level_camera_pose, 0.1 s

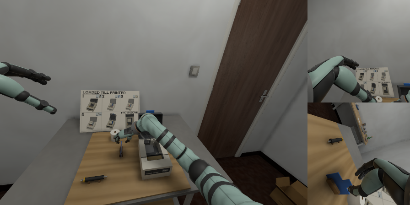R -127 455 471, -23 91 33, -95 -15 -26, 29, tips 13 18 105, 18 60 105, 3 60 105. L -221 102 230, 39 61 69, 60 40 -69, 81, tips 13 10 103, 18 -89 104, 3 -89 105. Base. Camera 1367, 4 41 91, 100 -9 0
R468614368477591533405485474029t500500500i500500500m500500500 L445525308539561569560540431081t500500500i500500500m500500500 B500500500

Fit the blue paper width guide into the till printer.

R467618369477591533405485474015t500508499i500496499m500497500
